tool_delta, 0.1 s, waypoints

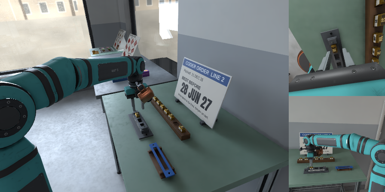R -63 451 759, 0 100 0, 95 0 32, 36. Camera 524, -3 45 89, 100 7 0

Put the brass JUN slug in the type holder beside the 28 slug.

R505572493500501500500
